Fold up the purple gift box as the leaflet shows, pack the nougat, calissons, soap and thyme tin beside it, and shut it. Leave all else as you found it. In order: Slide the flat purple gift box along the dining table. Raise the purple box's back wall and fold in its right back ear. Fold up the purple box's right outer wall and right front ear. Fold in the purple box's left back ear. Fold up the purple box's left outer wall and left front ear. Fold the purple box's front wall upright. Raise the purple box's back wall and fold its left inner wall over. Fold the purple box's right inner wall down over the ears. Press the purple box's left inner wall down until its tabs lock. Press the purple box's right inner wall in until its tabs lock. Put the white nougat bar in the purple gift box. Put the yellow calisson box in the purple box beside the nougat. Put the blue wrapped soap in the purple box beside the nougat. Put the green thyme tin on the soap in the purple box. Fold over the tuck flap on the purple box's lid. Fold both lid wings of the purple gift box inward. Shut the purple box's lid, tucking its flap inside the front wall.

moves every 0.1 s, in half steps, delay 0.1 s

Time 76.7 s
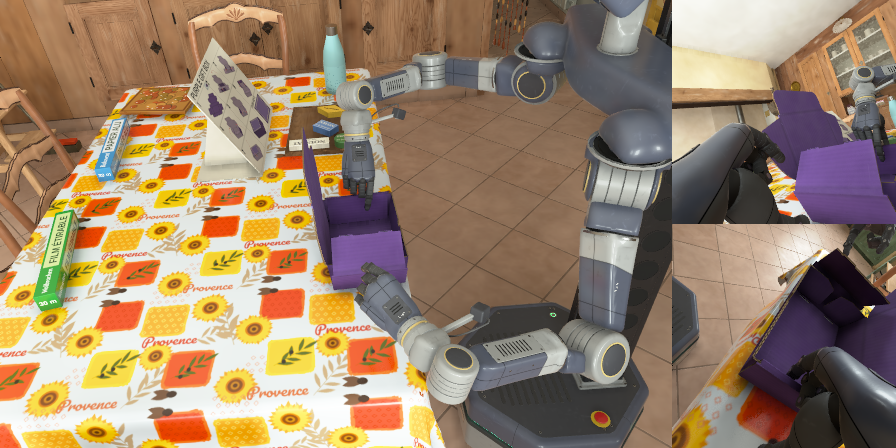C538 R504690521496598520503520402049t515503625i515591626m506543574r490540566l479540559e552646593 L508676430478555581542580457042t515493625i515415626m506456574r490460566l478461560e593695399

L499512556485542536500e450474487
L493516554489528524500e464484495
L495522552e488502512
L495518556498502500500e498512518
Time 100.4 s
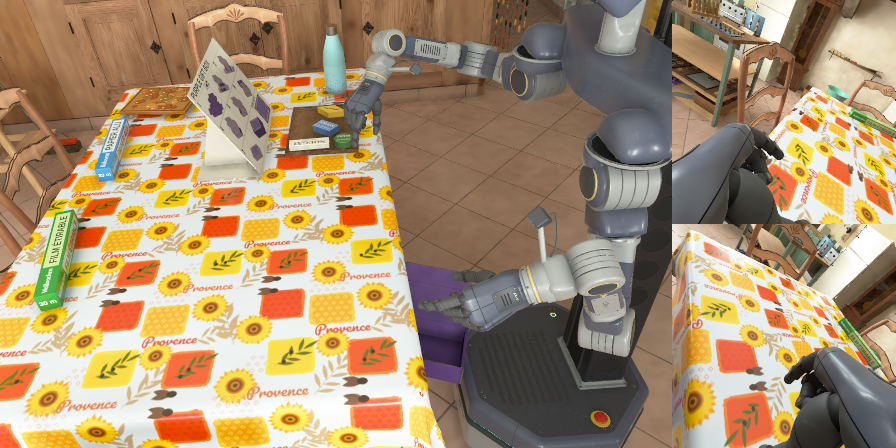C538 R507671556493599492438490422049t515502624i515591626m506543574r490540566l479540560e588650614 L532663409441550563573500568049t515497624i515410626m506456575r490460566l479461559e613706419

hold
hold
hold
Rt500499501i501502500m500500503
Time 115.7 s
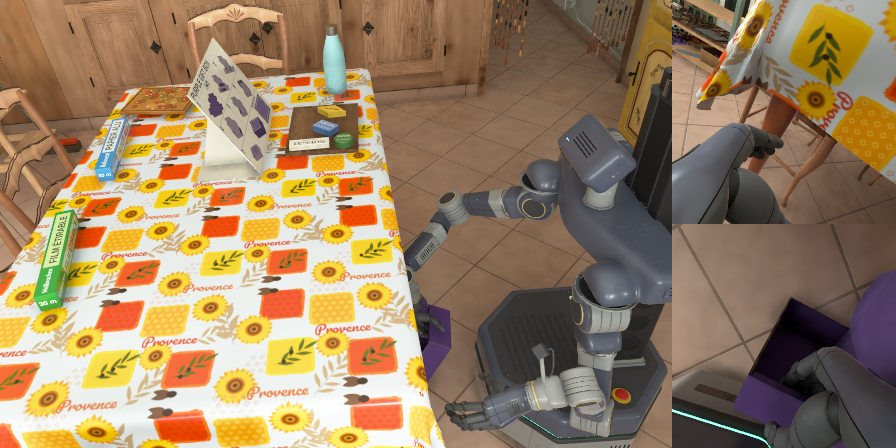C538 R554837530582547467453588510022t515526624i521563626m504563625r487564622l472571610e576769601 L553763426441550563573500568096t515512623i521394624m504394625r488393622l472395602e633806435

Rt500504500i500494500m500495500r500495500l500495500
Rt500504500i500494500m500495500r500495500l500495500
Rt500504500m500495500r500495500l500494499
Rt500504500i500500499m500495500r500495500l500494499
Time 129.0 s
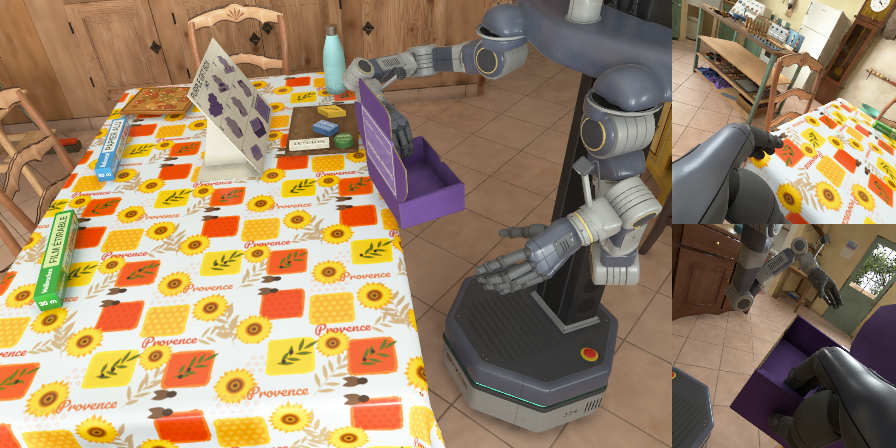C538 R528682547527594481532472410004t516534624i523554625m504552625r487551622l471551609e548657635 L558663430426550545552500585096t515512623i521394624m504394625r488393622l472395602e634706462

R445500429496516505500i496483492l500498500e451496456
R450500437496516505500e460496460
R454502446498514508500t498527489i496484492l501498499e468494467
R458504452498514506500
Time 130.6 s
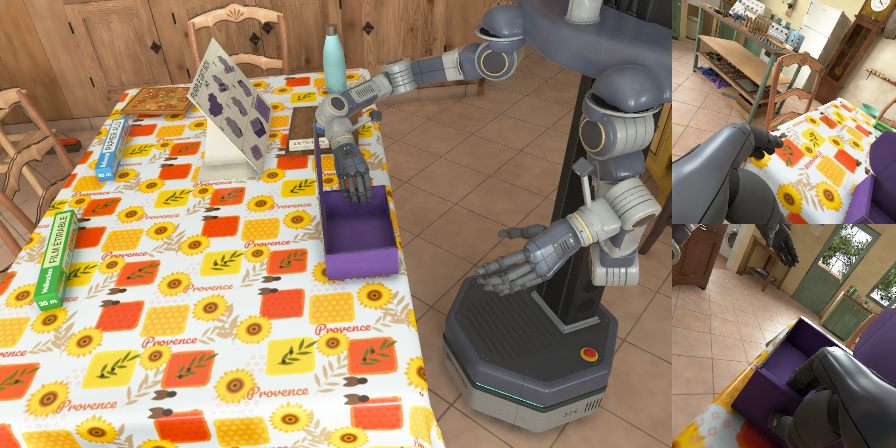C538 R504693521518595475518472406004t515534624i519554625m504552625r487550622l472550609e534659618 L558663430426550545552500585096t515512623i521394624m504394625r488393622l472395602e634706462

hold
hold
R502496501
hold
hold
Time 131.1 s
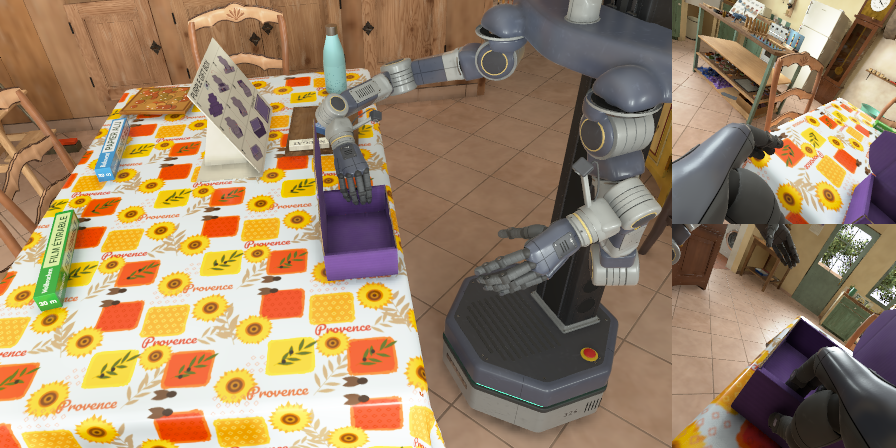C538 R504693521518595475518472406004t515534624i519554625m504552625r487550622l472550609e534659618 L558663430426550545552500585096t515512623i521394624m504394625r488393622l472395602e634706462

hold
Rt499513496i501490496m500498499r500499500l501500500
Rt499500500i500499500m500499500r500499500l501500500
Rt500499500i500501500m500501500r500502500l500501500
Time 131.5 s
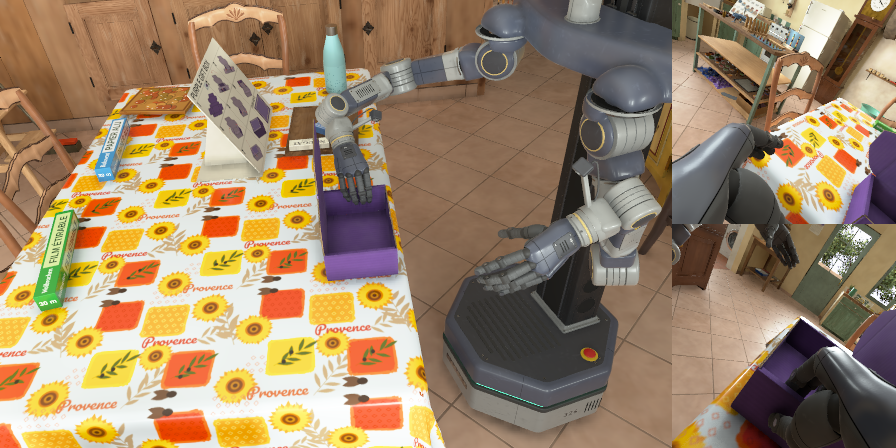C538 R504693521518595475518472406006t515533624i519555626m504553626r487550622l472550609e534659618 L558663430426550545552500585096t515512623i521394624m504394625r488393622l472395602e634706462

Rt500498500i499502500m500503500r500504500
Rt500497499i499503499m500504499r500505500l500503500
Rt500493500i500510500m500511500r501508499l500513500
Rt500486500i501517500m500518500r500517500l500523500
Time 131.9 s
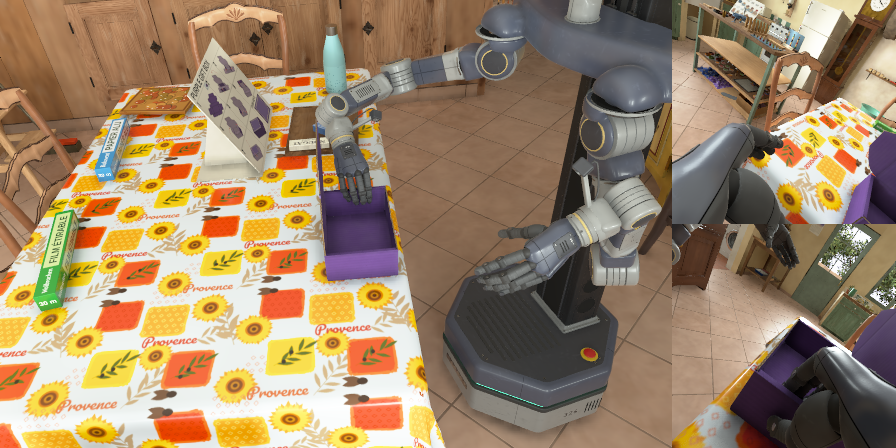C538 R504693521518595475518472406015t515529624i518560625m504558625r487556622l471555609e534659618 L558663430426550545552500585096t515512623i521394624m504394625r488393622l472395602e634706462

Rt500480500i502521500m500520500r500526500l501523501
Rt500477500i502523500m500521500r500523501l501525500
Rt500486500m500517500l500518499
Rt500494500r500510500l501510498
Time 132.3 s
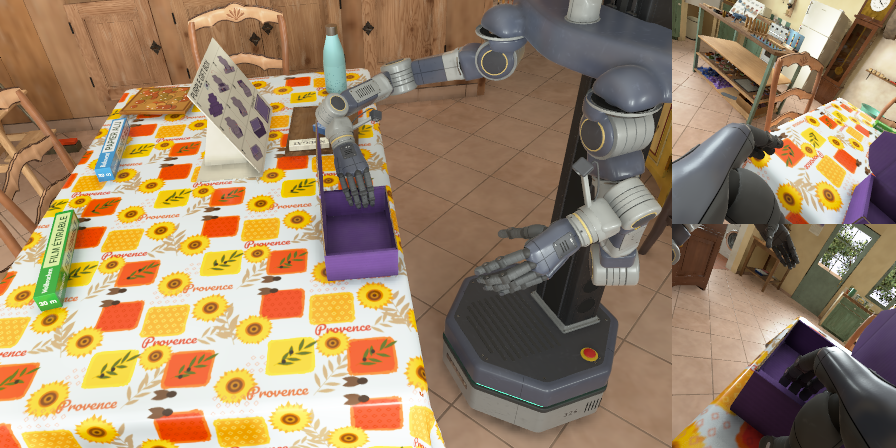C538 R504693521518595475518472406066t515505624i521587626m503584625r487583622l472587609e534659618 L558663430426550545552500585096t515512623i521394624m504394625r488393622l472395602e634706462

Rr500507499l501504499
hold
hold
hold
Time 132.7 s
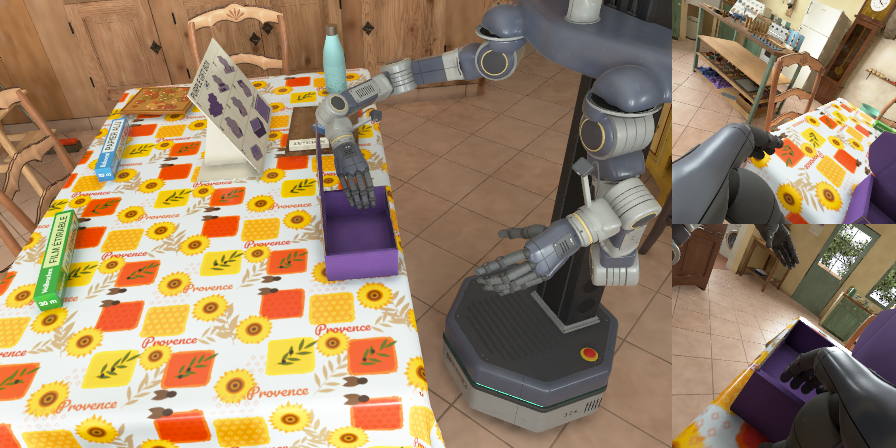C538 R504693521518595475518472406070t515504624i521589626m503589625r487590621l472591608e534659618 L558663430426550545552500585096t515512623i521394624m504394625r488393622l472395602e634706462

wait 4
R502496499
R502490499
R502484499
R505470504501502502500
R508450509502506507500
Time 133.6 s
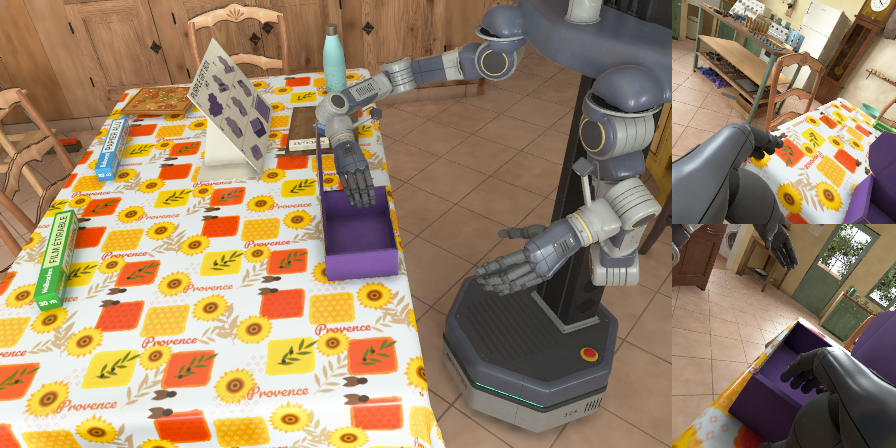C538 R504690520518595475518472406070t515504624i521589626m503589625r487590621l472591608e534657618 L558663430426550545552500585096t515512623i521394624m504394625r488393622l472395602e634706462

R506436521507512512500e505452533
R508428536515520519500
R505430564519522519500
R499442600522518511500e541434563
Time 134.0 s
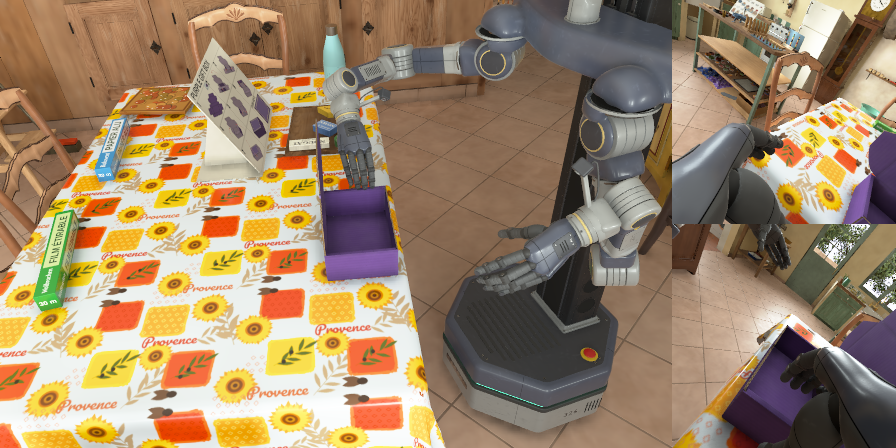C538 R505676527504598482510481402070t515504624i521589626m503589625r487590621l472591608e537645628 L558663430426550545552500585096t515512623i521394624m504394625r488393622l472395602e634706462

R496460595518512503500e539452550
R498482547
hold
hold
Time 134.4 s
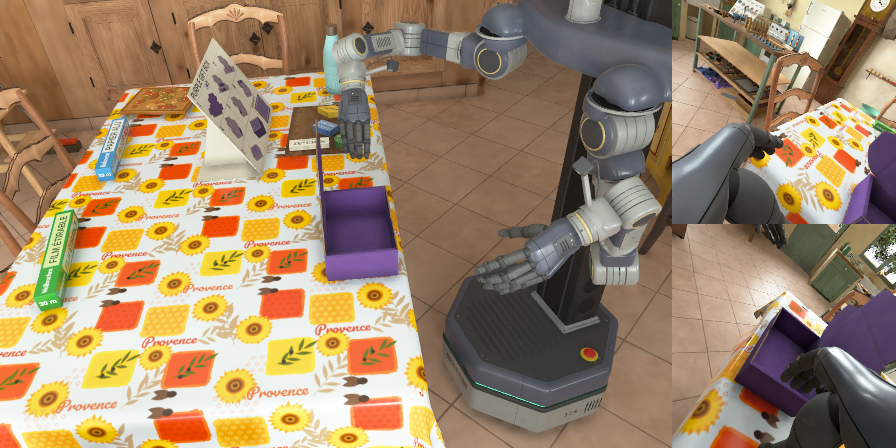C538 R504670543500600491503491400070t515504624i521589626m503589625r487590621l472591608e542638635 L558663431426550545552500585096t515512623i521394624m504394625r488393622l472395602e634706462

R502500499
hold
hold
hold
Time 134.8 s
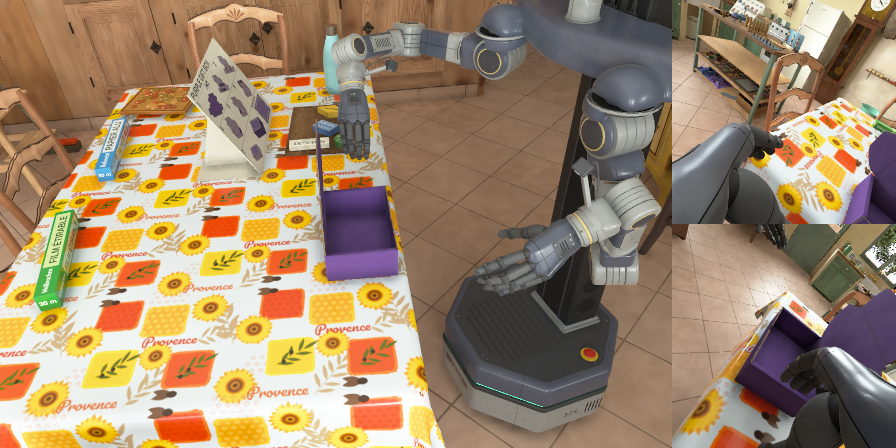C538 R504670542500600491503491400070t515504624i521589626m503589625r487590621l472591608e542639635 L558663430426550545552500585096t515512623i521394624m504394625r488393622l472395602e634706462

R502500501
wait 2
R452500567502500501500e513504512
R403502631504500499500e515506513
R392508647504500499500e503498503
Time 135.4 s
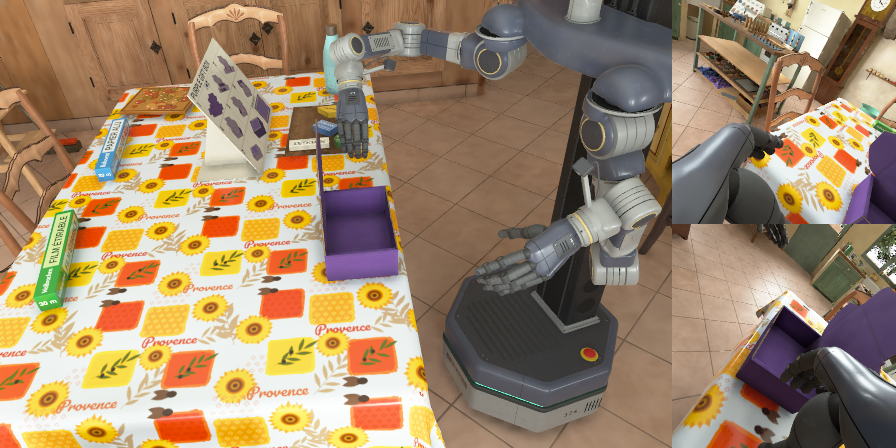C538 R500670548500600492503492400070t515504624i521589626m503589625r487590621l472591608e543639636 L559663430426550545552500585096t515512623i521394624m504394625r488393622l472395602e634706462

R402514635504500501500e492494493
R415516620506500502500e482494484
R428516605506500500500e472488475
R440520594506500500500e475484473
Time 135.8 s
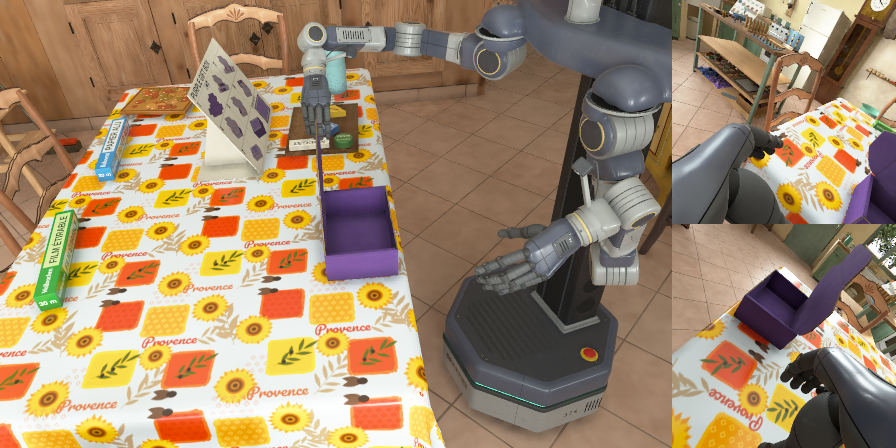C538 R476673581500600495503495400070t515504624i521589626m503589625r487590621l472591608e541638633 L558663431426550545552500585096t515512623i521394624m504394625r488393622l472395602e634706462

R453524584508500502500
R468528570
R479532556506500502500
R489542543
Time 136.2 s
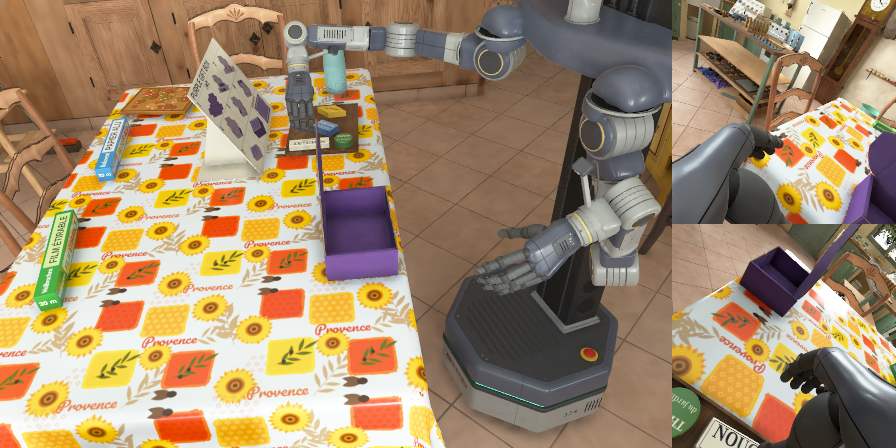C538 R466679598500600498503498400070t515504624i521589626m503589625r487590621l472591608e537637629 L558663431426550545552500585096t515512623i521394624m504394625r488393622l472395602e634706462

R499548531
R501530517502500501500
R503508505
R502498499
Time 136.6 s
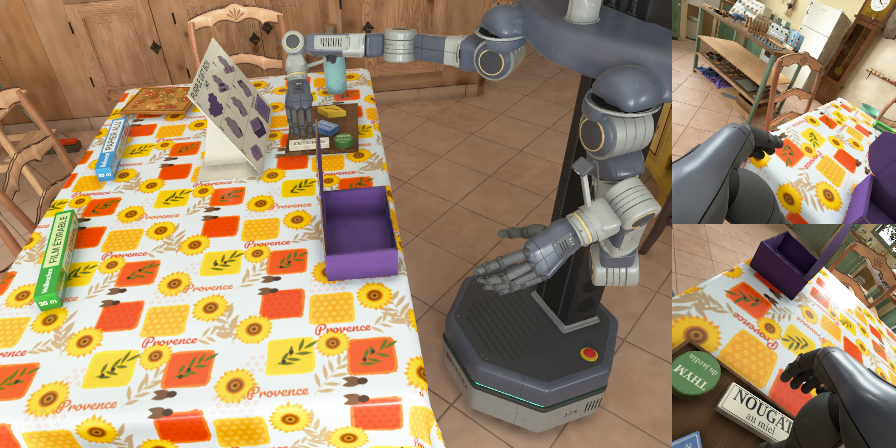C538 R465687604500600500503500400070t515504624i521589626m503589625r487590621l472591608e536640628 L558663431426550545552500585096t515512623i521394624m504394625r488393622l472395602e634706462

hold
R502502499t500505500i500497500m501496500r500495500l500496501
R502526499t500506500i500496500m501495500l500495501
R502550499t500506500i500496500m500495500r500495500l500495500
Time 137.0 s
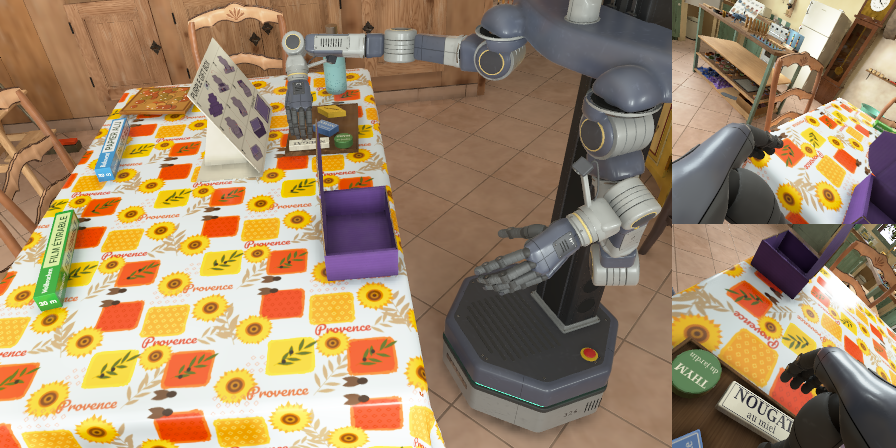C538 R465688604500600500503500400066t515507624i521587626m504587625r487587621l473589609e536642628 L558663430426550545552500585096t515512623i521394624m504394625r488393622l472395602e634706462

R502550499t500505500i500496500m500495500r500495500l500496500e495518494
R502536499t500505500i500495500m500495500r500495500l500496500
R502518499m500495500r500495500l500495500
Rt500504500i500495500m500495500r500495500l500496500
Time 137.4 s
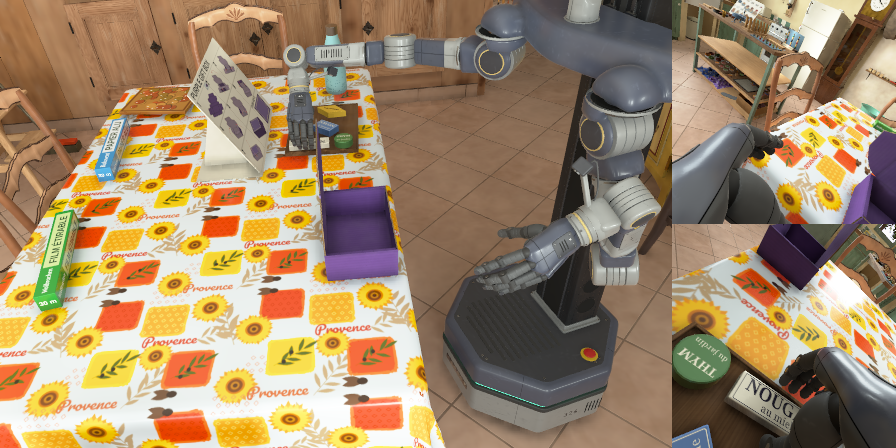C538 R465698604500600500503500400053t515513624i521582626m504580625r487581621l473583609e537645627 L558663431426550545552500585096t515512623i521394624m504394625r488393622l472395602e634706462

R502498499t500504500i500495500m500495500r500495500l500496500
Rt500504500i501500500m500495500r500495500l500496500
Rt500504500i500502500m500495500r500495500l500496500
Rt500504500i500502500m500495500r500495500l500496500
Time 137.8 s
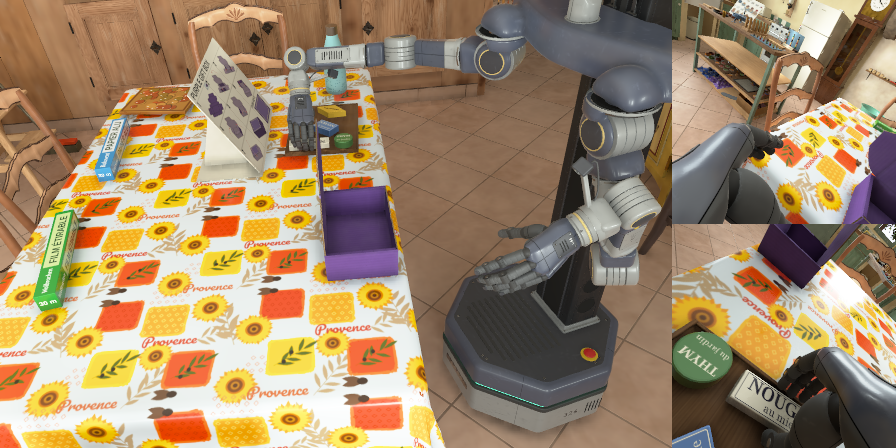C538 R465698604500600500503500400044t515518624i521578626m504574625r487575621l473577609e537645627 L558663430426550545552500585096t515512623i521394624m504394625r488393622l472395602e634706462

Rt500504500m500495500r500495500l500496500
Rt500504500m500495500r500495500l500496500
Rt500504500m500498500r500495500l500495500
Ri500497500r500499500l500499500
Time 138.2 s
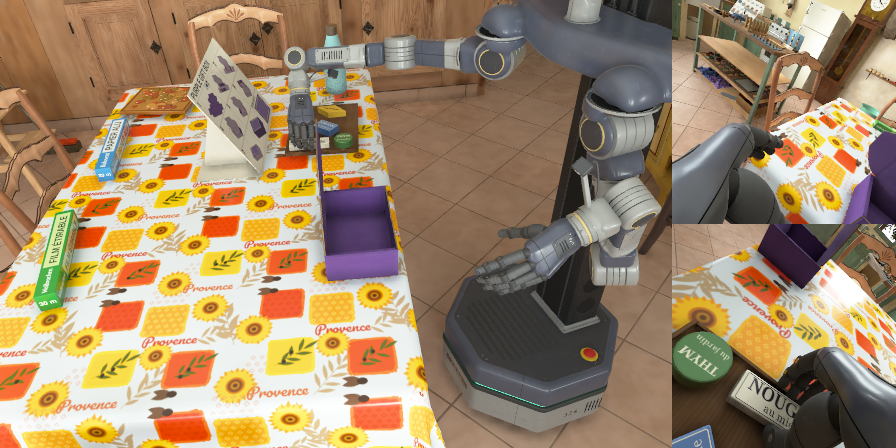C538 R465698604500600500503500400038t516521625i521579626m504569626r487569621l472572609e537645627 L558663430426550545552500585096t515512623i521394624m504394625r488393622l472395602e634706462

Rt500507498i500495499m500499499
Rt500511497i500494499m500497498
Rt500510498r500499500
Rt499509499i500496500m500494499r500497499l500498500
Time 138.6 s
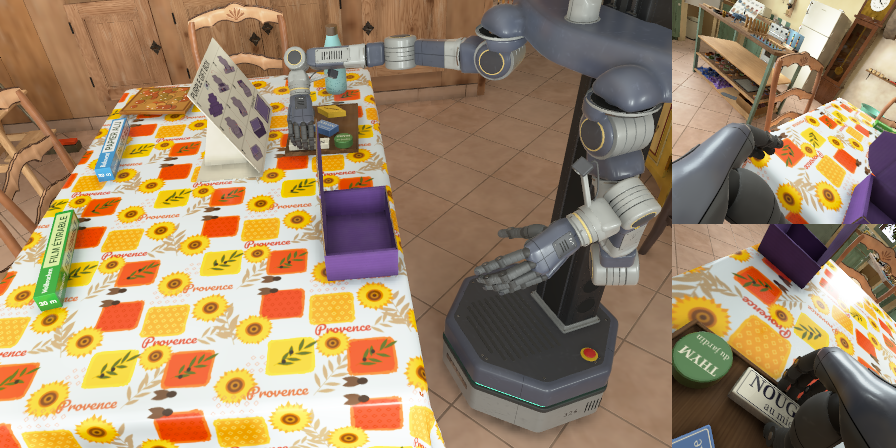C538 R465698604500600500503500400033t516525624i521574625m504570625r487569622l472571609e537645627 L558663431426550545552500585096t515512623i521394624m504394625r488393622l472395602e634706462

R501498498t498507499m500493499
R501498496t498508498i500497500m500492498l500498500
Rt498510498l500498500
Rm501493498
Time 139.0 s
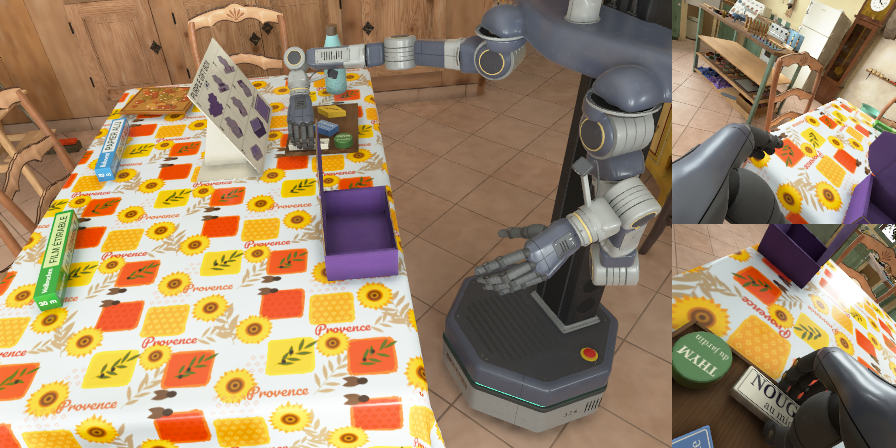C538 R465698604500600500503500400031t516524624i521572625m503569625r487568621l472569609e536645627 L558663431426550545552500585096t515512623i521394624m504394625r488393622l472395602e634706462

hold
hold
R502478499
R503458497
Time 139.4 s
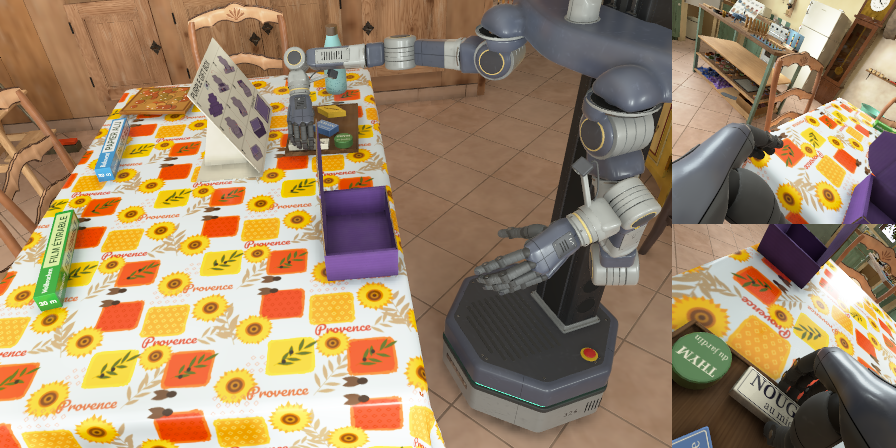C538 R465698604500600500503500400031t516524624i521572625m504569626r487568621l472568609e537644627 L558663431426550545552500585096t515512623i521394624m504394625r488393622l472395602e634706462

R504438487
R508426473
R527432454e516478522
R549448438e531484537
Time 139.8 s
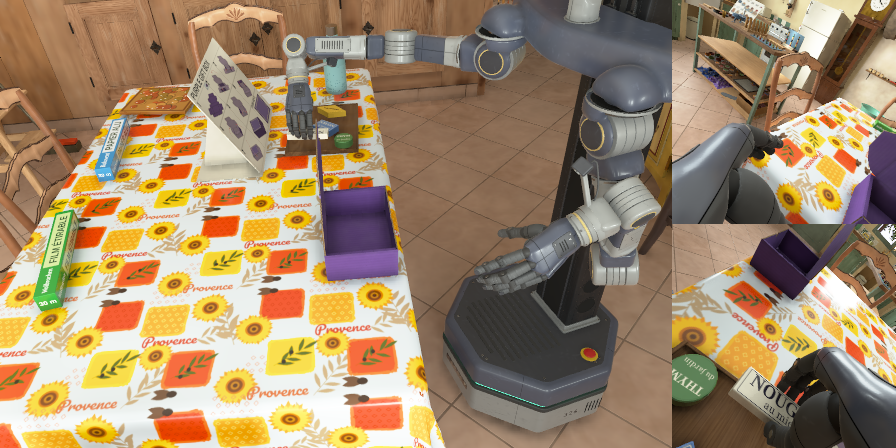C538 R466684599499600500503500400031t516524624i521572625m504569626r487568621l472568609e539639631 L558663431426550545552500585096t515512623i521394624m504394625r488393622l472395602e634706462

R570460421 Le501502498
R588464406
R599466390
R602472379e517502514
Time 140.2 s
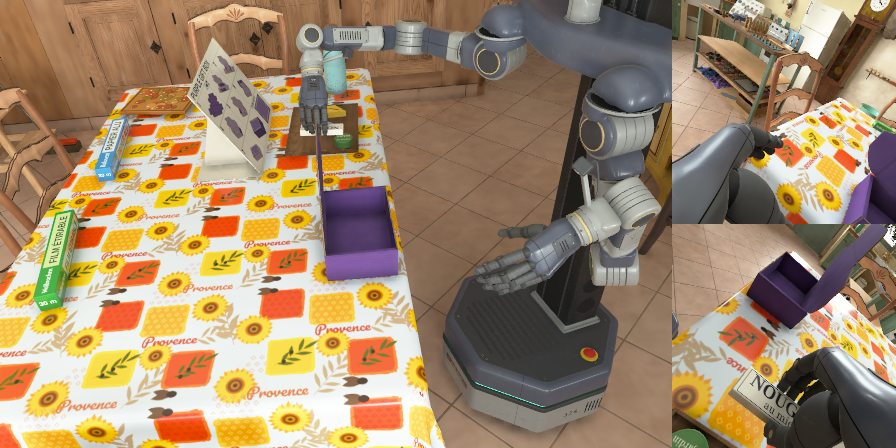C538 R483676581499600501503501400031t516524624i521572625m504569626r487568621l472568609e547639639 L558663431426550545552500585096t515512623i521394624m504394625r488393622l472395602e634706462

R594476372t497510498e498488499
R582482370e478488483
R556488371e455486461
R529494373e439482441
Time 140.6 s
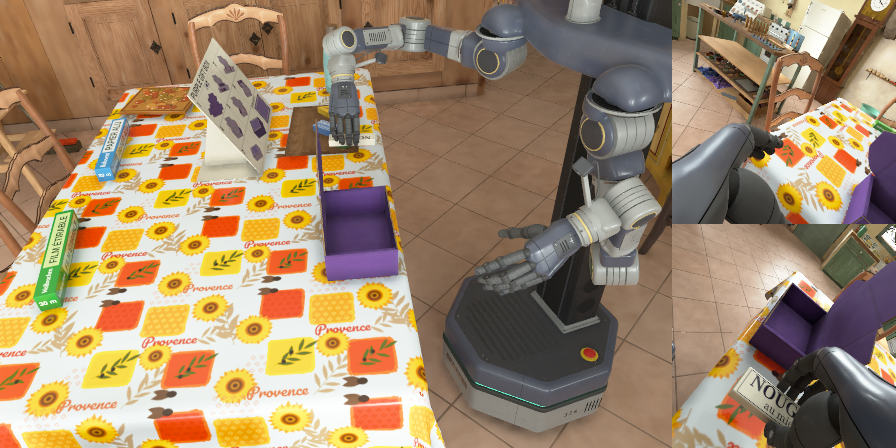C538 R502671553500600501503501400031t515524624i521572625m504569626r487568621l472568609e543636635 L558663430426550545552500585096t515512623i521394624m504394625r488393622l472395602e634706462

R510500367e429480424
R499502360e427484404
R492506357e431488391
R489510360e440492381
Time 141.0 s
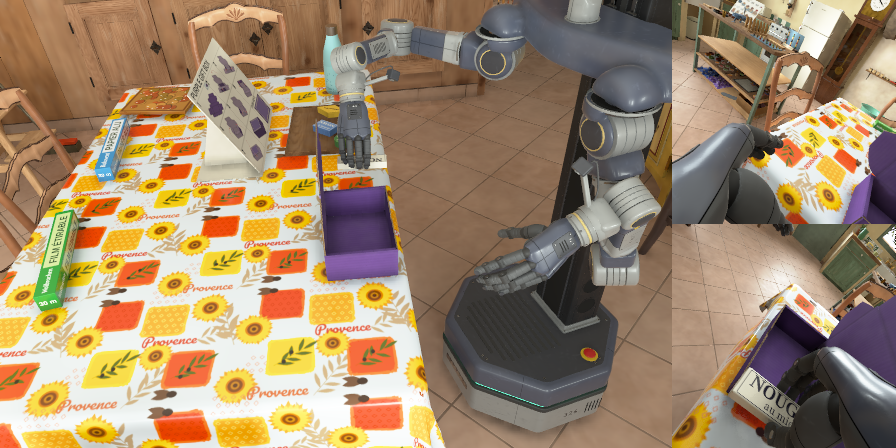C538 R503672523500600501503501400031t515524624i521572625m504569626r487568621l472568609e527632615 L558663430426550545552500585096t515512623i521394624m504394625r488393622l472395602e634706462

R487512373e456496390
R486514389e468502394
R483522413e480508414
R483530438e487516433
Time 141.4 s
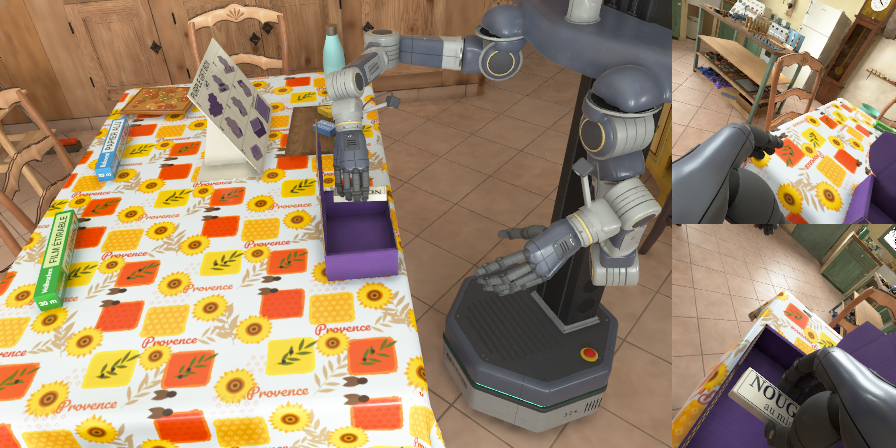C538 R500675495500600501503501400031t515524624i521572625m504569626r487568621l472568609e520632593 L558663430426550545552500585096t515512623i521394624m504394625r488393622l472395602e634706462

R489522467e494514465
hold
hold
hold
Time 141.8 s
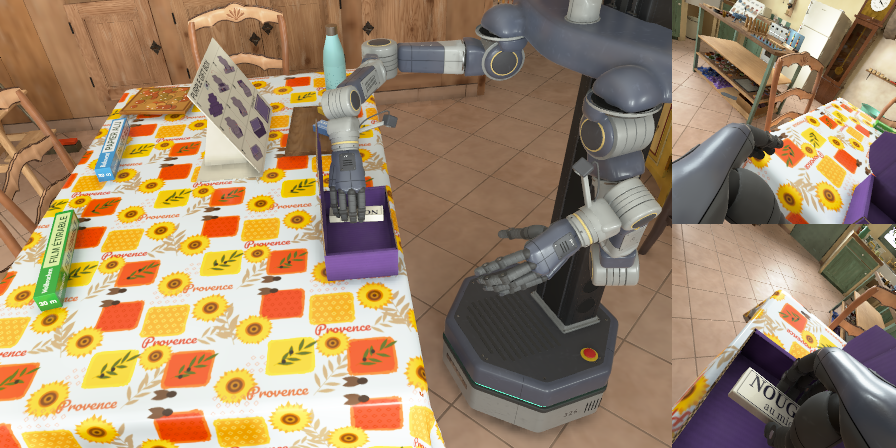C538 R498679489500600500503500400031t515524624i521572625m504569626r487568621l472568609e519633588 L558663430426550545552500585096t515512623i521394624m504394625r488393622l472395602e634706462

hold
R500498500500498500500
R500510500500496500500
R498532499500490500500
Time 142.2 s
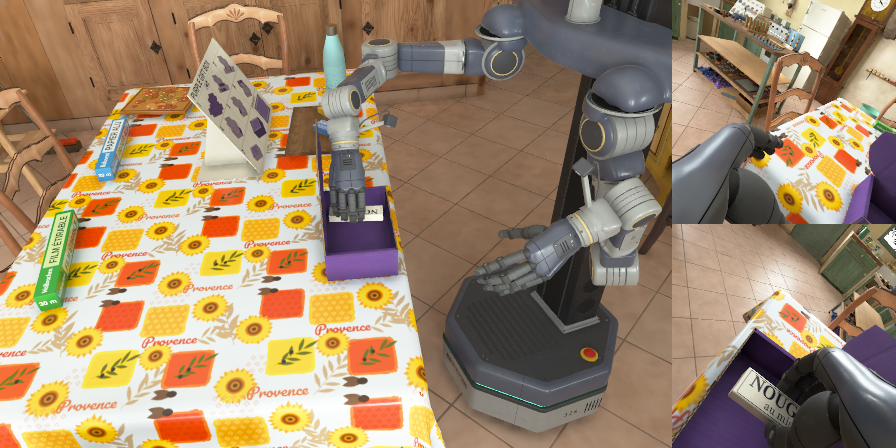C538 R498679489500600500503500400031t515524624i521572625m504569626r487568621l472568609e519633588 L558663430426550545552500585096t515512623i521394624m504394625r488393622l472395602e634706462

R496554501500486500500
R496564501e502538492
R500564500e503532497
R502554501499498502500e503528497
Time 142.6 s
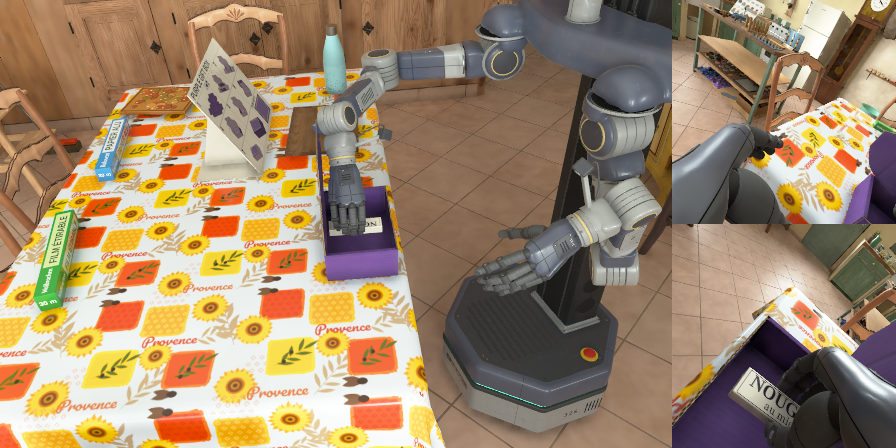C538 R497690489500600500510500401031t515524624i521572625m504569626r487568621l472568609e520640586 L558663430426550545552500585096t515512623i521394624m504394625r488393622l472395602e634706462

R503542503e504524501
R501528502e502516499
R499516502
R502506501
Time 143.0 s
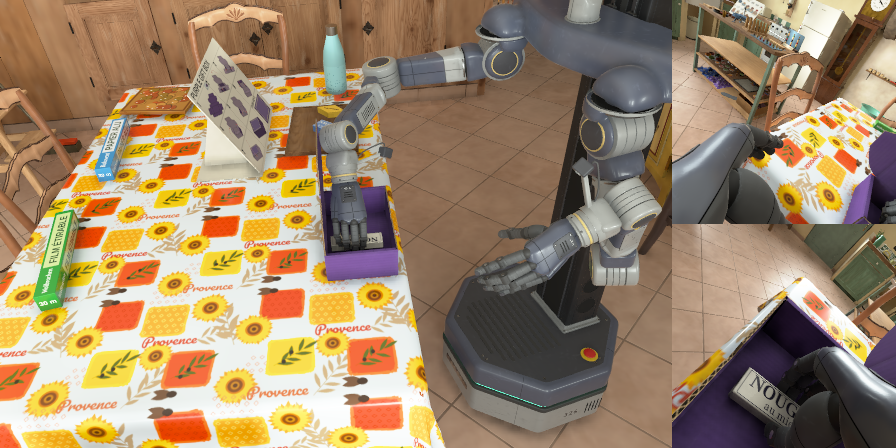C538 R497700489499600500511500401031t515524624i521572625m504569626r487568621l472568609e520645586 L558663430426550545552500585096t515512623i521394624m504394625r488393622l472395602e634706462

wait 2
Rt498509498m500494499r501499500
Rt499503500i500499500m500498500
Rt500499500i500501500m500501500r500501500l500501500
Rt500498500i500502500m500502500r499502500l500502500
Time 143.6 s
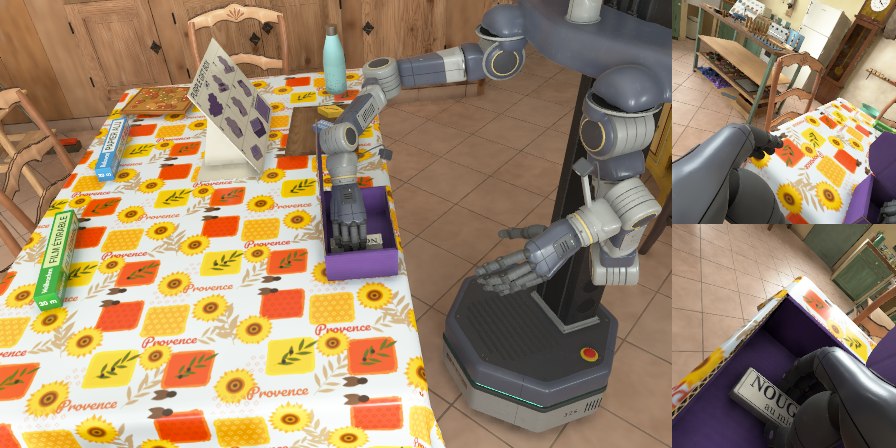C538 R497700489499600500511500401032t515523625i521571625m504569626r488569621l472568609e520646586 L558663430426550545552500585096t515512623i521394624m504394625r488393622l472395602e634706462

Rt500497500i500504500m500503500r499504500l500504500
Rt500496500i500505500m500504500r500504500l500505500
Rt500489500i500511501m500512500r500512500l500515500
Rt500482500i500518501m500517500r501515501l500519499
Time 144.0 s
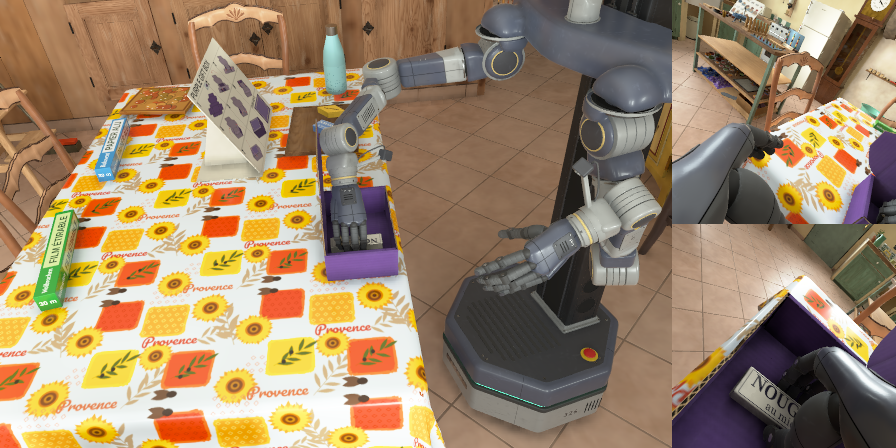C538 R497701489499600500511500401041t515519625i521576625m504574626r487573621l472573609e520646586 L558663430426550545552500585096t515512623i521394624m504394625r488393622l472395602e634706462

Rt500481500i500519500m500519500r501517501l500519497
Ri500511499m500514499r500515500
Rm500507499
Rl500503499
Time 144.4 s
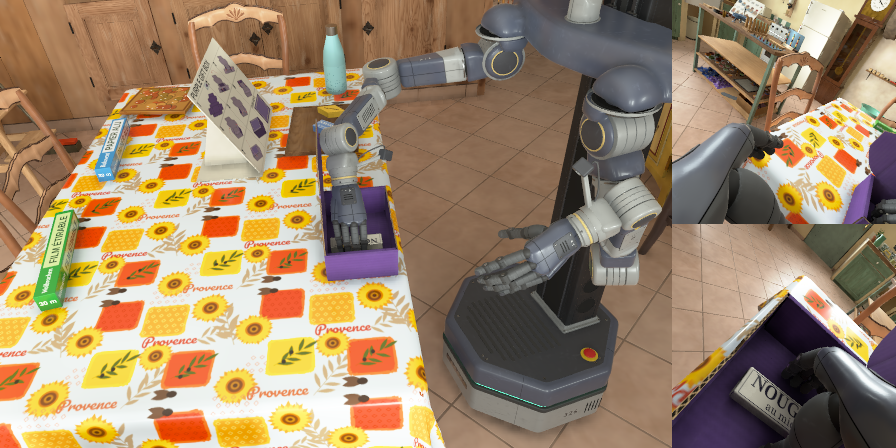C538 R497701489499600500511500401082t515499625i521596625m504595626r488594622l472595607e520646586 L558663430426550545552500585096t515512623i521394624m504394625r488393622l472395602e634706462

hold
hold
R501496502
R501484502
R501464502
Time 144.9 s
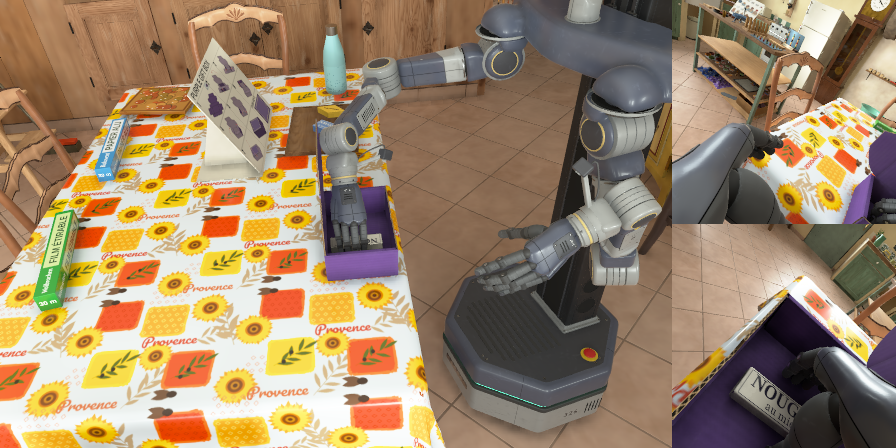C538 R497699489499600500511500401083t515498625i521596625m504596625r487597622l472597606e520645586 L558663430426550545552500585096t515512623i521394624m504394625r488393622l472395602e634706462

R506432502
R510404503e496448507
R514406509500506500500e496442511
R516424517501512498500e501454523
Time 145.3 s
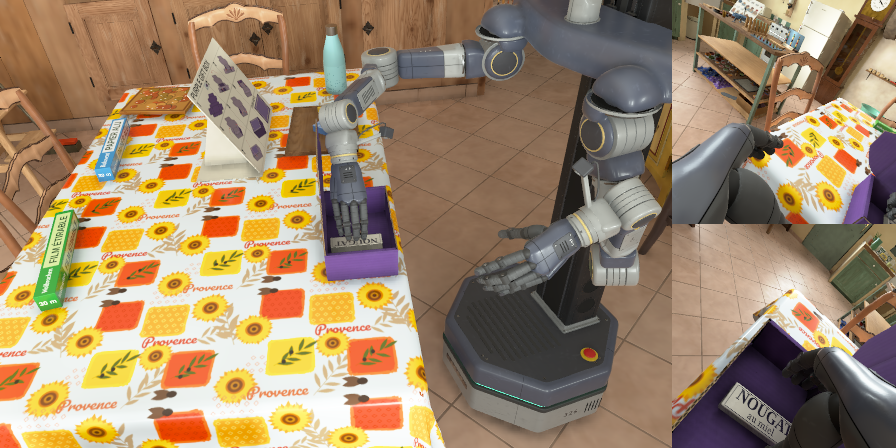C538 R499682490499600500509500400083t515498625i521596625m504596625r487597622l472597606e519635588 L558663430426550545552500585096t515512623i521394624m504394625r488393622l472395602e634706462

R516448549499520498500e508466555
R515468586500528500500e520470592
R515478622500530500500e536478620
R515480647500530500500e558486639
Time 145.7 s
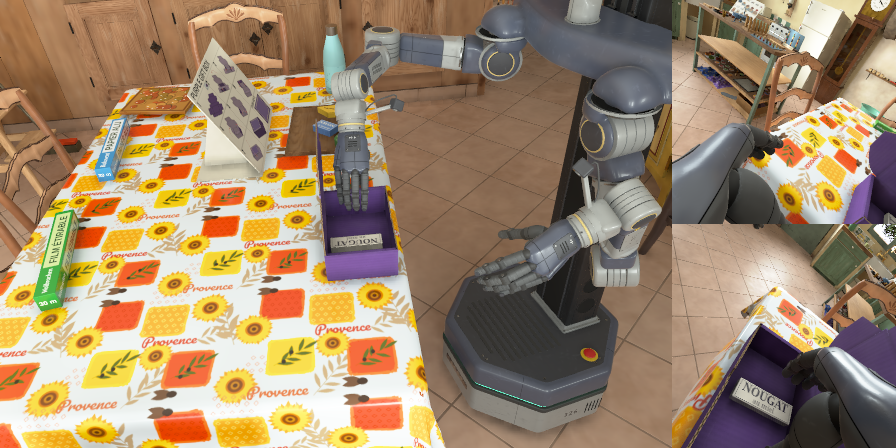C538 R502673507499600500490500400083t515498625i521596625m504596625r487597622l472597606e524628607 L558663430426550545552500585096t515512623i521394624m504394625r488393622l472395602e634706461

R513486661500532500500e578494641
R509490662500532500500e595500632
R504494652501528498500e600504610
R498498642501524498500e600512589
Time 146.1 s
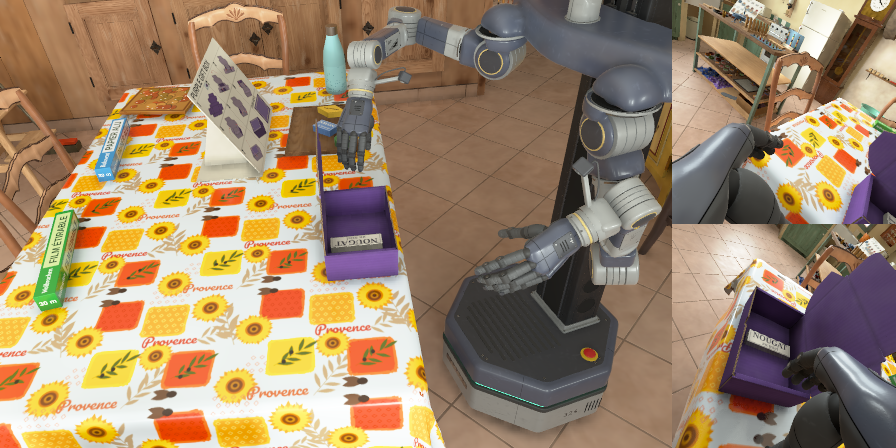C538 R504671542499600500467499406083t515498625i521596625m504596625r487597622l472597606e544628637 L558663431426550545552500585096t515512623i521394624m504394625r488393622l472395602e634706462

R492500634501522498500e594516569
R489500632500520500500e594516556
R484498633500518500500e587518544
R482498633502518501500e576520532
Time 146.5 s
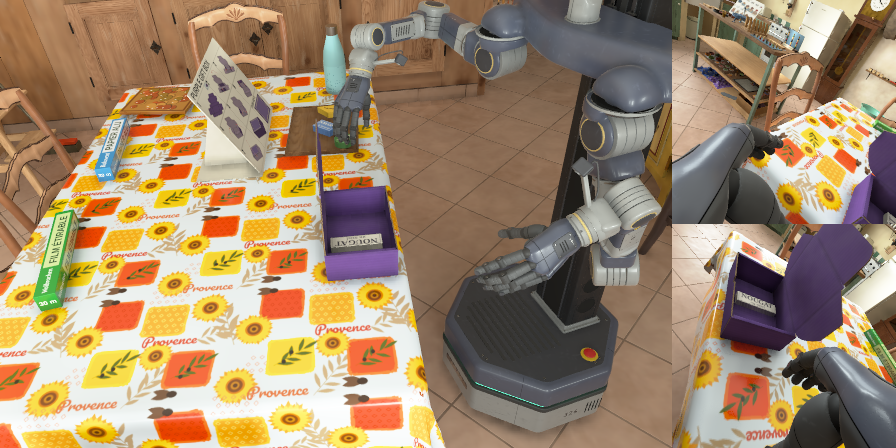C538 R501671572499600499452499412083t515498625i521596625m504596625r487597622l472597606e566632650 L558663430426550545552500585096t515512623i521394624m504394625r488393622l472395602e634706462

R480500632502518499500e562518521
R476500631501520498500e555512517
R475498630500520500500e543508511 Le500500500
R473498628502518501500e527504506
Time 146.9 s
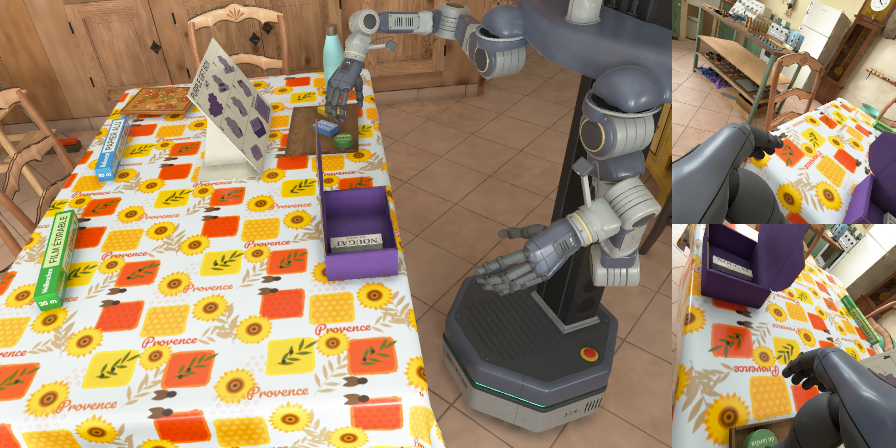C538 R496671601500600499440499420083t515498625i521596625m504596625r487597622l472597606e579636654 L558663431426550545552500585096t515512623i521394624m504394625r488393622l472395602e634706461

R474500626502518501500e516502503 Le498498506
R472500623502520501500e504500501
R470500618502520501500e498498499
R471504615500518500500e484502497
